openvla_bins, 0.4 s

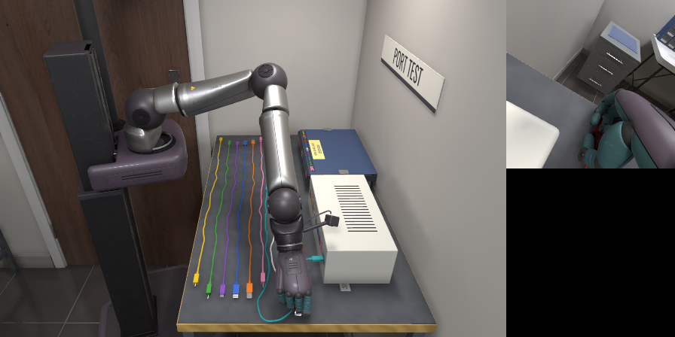R 118 314 852, 16 84 52, -1 52 -85, 6, tips 18 32 106, 18 63 108, 6 43 74, -10 41 66, -21 39 59. Base. Camera 710, -1 -85 -52

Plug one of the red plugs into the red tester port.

106 128 128 129 123 136 18 128 127 128 128 128 128 128 128 128 128 128 128 128 128 128 128 128 128
